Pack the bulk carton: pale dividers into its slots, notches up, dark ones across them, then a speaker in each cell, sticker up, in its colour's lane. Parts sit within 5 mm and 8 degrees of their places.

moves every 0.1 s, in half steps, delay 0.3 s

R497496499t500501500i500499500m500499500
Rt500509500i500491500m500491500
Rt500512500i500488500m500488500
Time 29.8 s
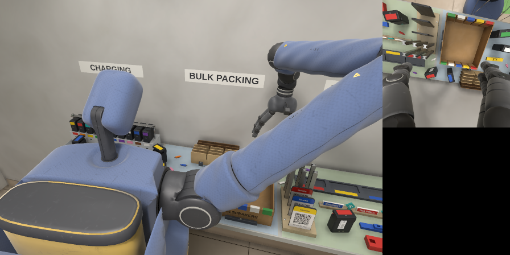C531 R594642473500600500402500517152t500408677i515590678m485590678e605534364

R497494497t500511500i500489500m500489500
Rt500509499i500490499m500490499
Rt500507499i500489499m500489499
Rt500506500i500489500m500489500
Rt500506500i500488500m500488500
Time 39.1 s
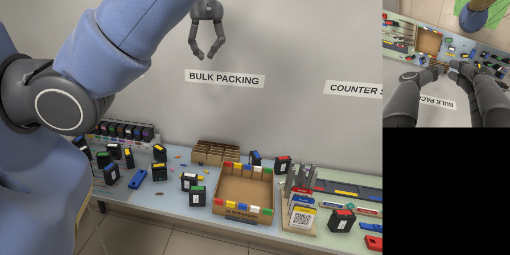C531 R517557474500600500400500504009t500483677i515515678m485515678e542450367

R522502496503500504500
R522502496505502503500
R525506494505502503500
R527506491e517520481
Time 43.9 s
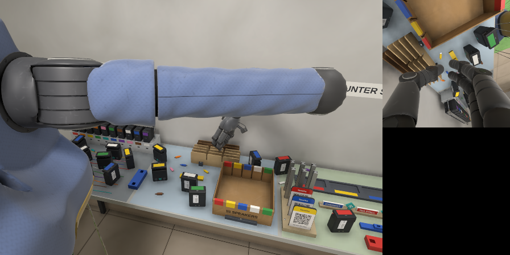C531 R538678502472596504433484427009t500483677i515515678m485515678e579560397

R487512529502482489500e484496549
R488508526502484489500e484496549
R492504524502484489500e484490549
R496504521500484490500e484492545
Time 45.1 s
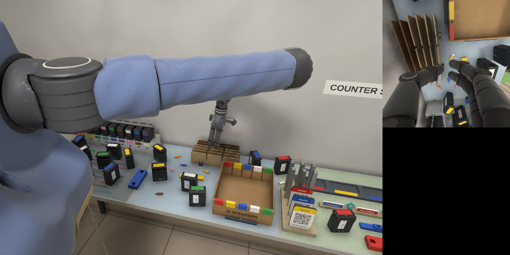C531 R535684518492600500463497407009t500483677i515515678m485515678e570554424

R502494510501494494500e490492522
R501496506501494496500e493496516
R501492506501494496500
R501494504
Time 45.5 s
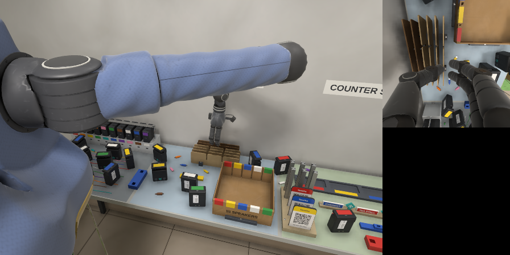C531 R536684522496600500469499405009t500483677i515515678m485515678e568551427

R498496502500498498500
hold
R500496498
hold
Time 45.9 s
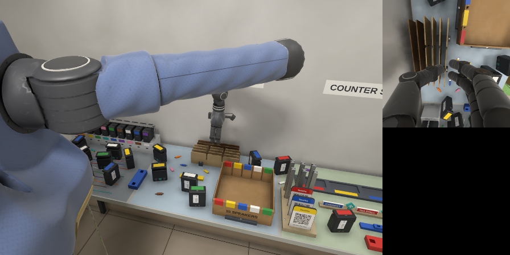C531 R537683524499600500473500404009t500483677i515515678m485515678e567550430

hold
hold
R496516499
R494538499
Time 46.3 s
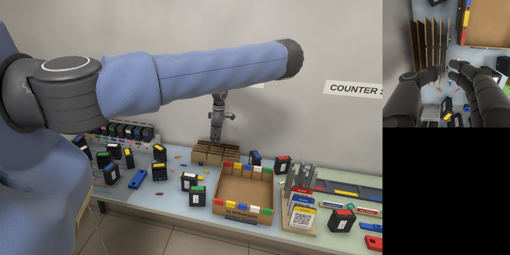C531 R537683524499600500473500404009t500483677i515515678m485515678e567550430

R492562499e485528529
R488576500e481530532
R489574498
R493558497
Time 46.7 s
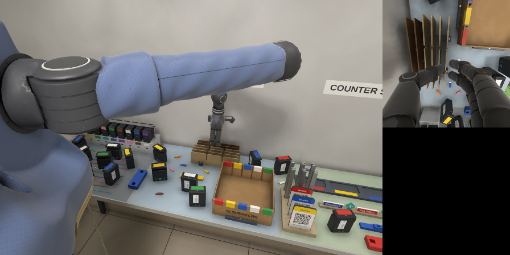C531 R536689524499600500473500404009t500483677i515515678m485515678e566552431

R495540497
R497524496
R497516496
R497514496
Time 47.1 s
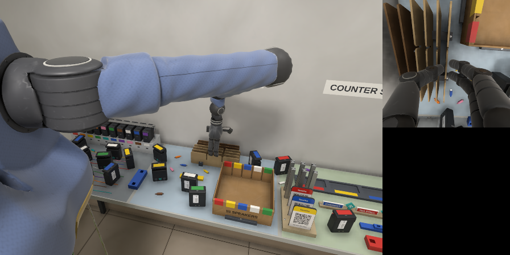C531 R535705524500600499473499404009t500483677i515515678m485515678e563558437

R498508498
Rt500498501
Rt500497501
Rt500496502
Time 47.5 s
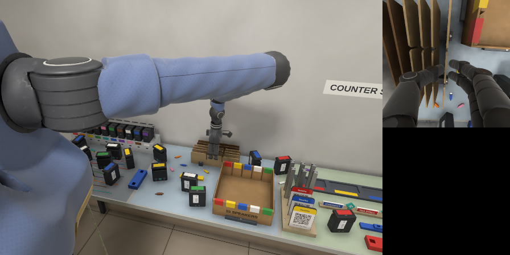C531 R535709523500600500473500404007t500485676i515515678m485515678e562561437

Rt500501501i500495500m500495500
Rt500503501
Rt500503501i500494500m500494500
Rt500499501i500494500m500494500
Rt500502498i500497498m500497498
Rt500506497i500495497m500495497
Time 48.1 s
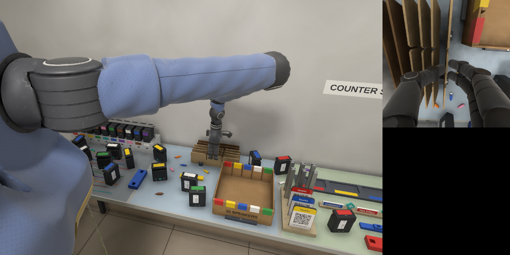C531 R535709524500600500473500404002t500488676i515512679m485512679e562561438

R498494500t500510495i500494496m500494496
R498480500
R498460498
R497442496
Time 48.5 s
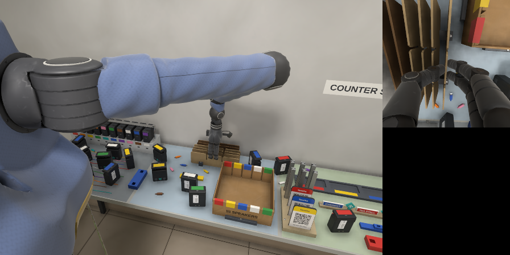C531 R535709524500600500473500404000t500487676i515510678m485510678e562561438

R499428494500502498500
R502406489500504498500e515464479
R504390477500506500500
R512394451498512500500
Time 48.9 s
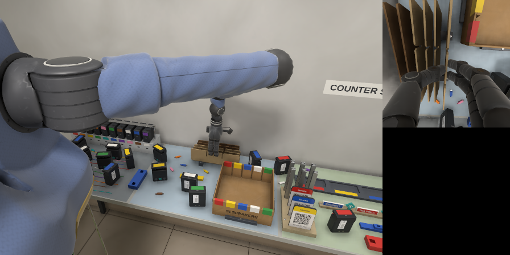C531 R535700524500600500473500404000t500489676i515510678m485510678e565556434

R519414424498520500500e537472420
R526452402498538500500e537490408
R528488392498554500500e538506404
R525508400498566500500e527512412
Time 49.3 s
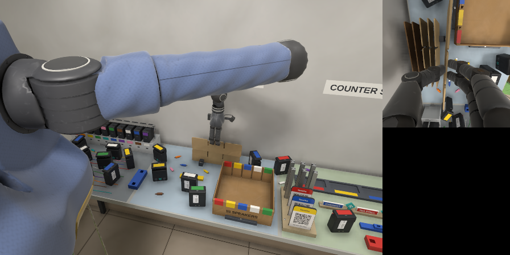C531 R537681518500600501468501405000t500489676i515510678m485510678e570550425

R520510417498572502500
R515512432498574502500
R514512441498574500500
R512512443498574500500
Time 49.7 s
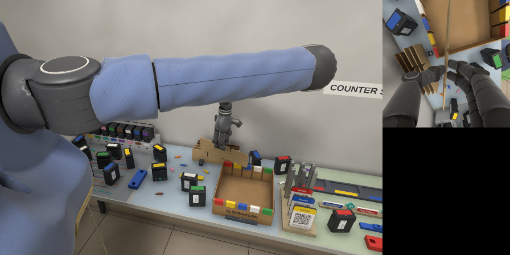C531 R543677495500600501430501429000t500489676i515510678m485510678e579550399

R511512447498574500500
R511512449498572500500
R510510454498568500500
R508508462500554500500
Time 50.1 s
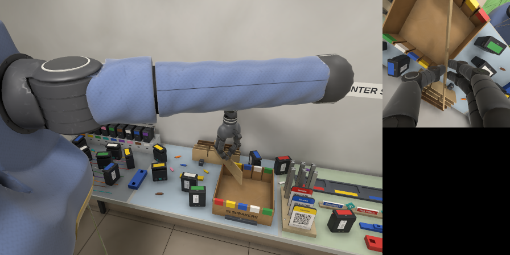C531 R546680482500600500403500477000t500489676i515510678m485510678e581552388

R504504475500536500500
R500500486500518500500
hold
hold
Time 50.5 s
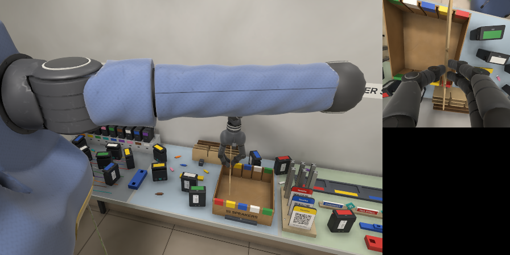C531 R549683473500600500403500522000t500489676i515510678m485510678e582553380

hold
R497508496499500506500
R497518494500500510500
R497524496499500508500
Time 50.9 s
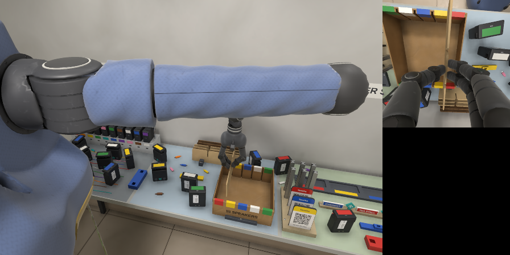C531 R549683472500600500404500527000t500489676i515510678m485510678e582553380

R498524500
R498516502
R498506502
R498510498504500499500
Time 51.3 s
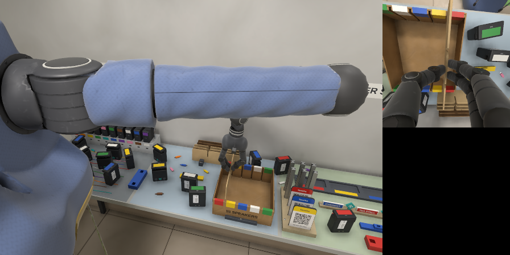C531 R549688472495600499404495527000t500489676i515510678m485510678e582553380

R497518494506500499500
R497512492
hold
hold
